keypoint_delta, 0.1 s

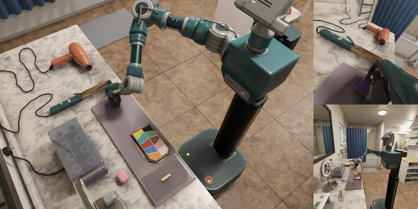R -205 1024 718, -22 96 -17, -62 0 79, 22, tips 16 20 107, 17 72 108, 6 44 68, -10 41 61, -22 40 55. Base. Camera 1047, 1 82 57, 100 -1 0

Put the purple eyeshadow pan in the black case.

R503478498493500510510500486t500509497i501490497m500500499r500500499l500500500 B500500500
